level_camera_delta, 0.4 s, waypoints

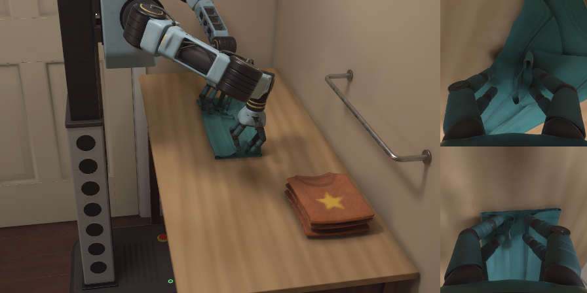R 107 919 1538, -17 99 -3, -97 -17 -17, 29, tips 18 -23 131, 19 23 131, -19 23 131, -19 -23 131. L 13 919 1795, -10 99 -9, 72 14 68, 57, tips 19 37 131, 19 -36 131, -19 -37 131, -19 36 131. Base. Camera 1732, 2 52 86, 100 -3 0

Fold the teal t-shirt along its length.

R482482496501500495500i500500500m500500500r500500500 L475491476500501499501t500501500i500500500m500500500r500500500 B500500500
